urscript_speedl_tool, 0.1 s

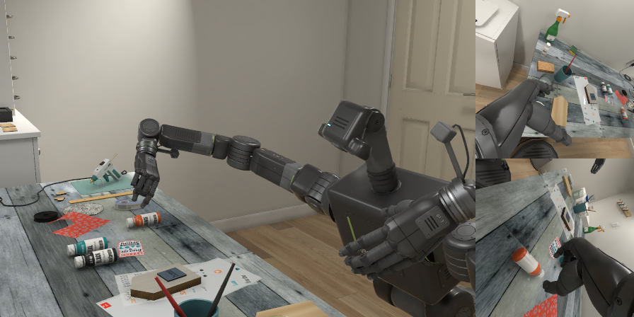R -287 462 1421, -40 89 -24, 51 0 -86, 37, tips 15 11 124, 15 82 125, 6 43 75, -10 40 66, -21 39 60. L 217 306 779, -43 47 78, 68 -40 61, 96, tips 15 12 123, 21 -106 124, 4 -106 125, -13 -107 122, -28 -104 102. Camera 1304, 0 23 97, 100 -1 0

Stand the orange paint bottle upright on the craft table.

speedl(in_tool([0.018, 0.000, 0.129, 0.02, -0.01, 0.04]), a=5) # right
rq_move(176) # right
set_thumb([0.000, 0.025, 0.000]) # right
set_index([0.000, -0.026, 0.000]) # right
set_middle([0.000, 0.000, 0.000]) # right
set_ring([0.000, 0.000, 0.000]) # right
set_little([0.000, 0.000, 0.000]) # right
speedl(in_tool([0.001, 0.005, -0.003, 0.00, 0.00, 0.00]), a=5) # left
rq_move(0) # left
set_thumb([0.000, 0.000, 0.000]) # left
set_index([0.000, 0.000, 0.000]) # left
set_middle([0.000, 0.000, 0.000]) # left
set_ring([0.000, 0.000, 0.000]) # left
set_little([0.000, 0.000, 0.000]) # left
